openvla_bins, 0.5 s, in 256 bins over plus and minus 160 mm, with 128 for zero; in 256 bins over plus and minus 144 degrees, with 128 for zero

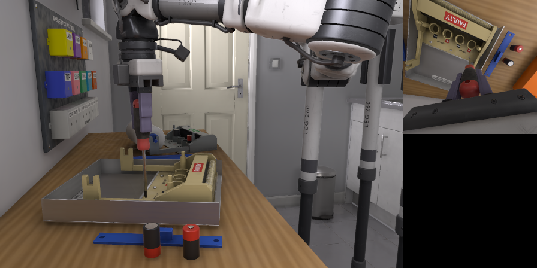R -114 -18 634, 1 98 19, 52 15 -84, 31. Base. Camera 278, -1 -98 -19

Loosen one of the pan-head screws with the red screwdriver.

128 133 131 128 127 128 48 128 128 128
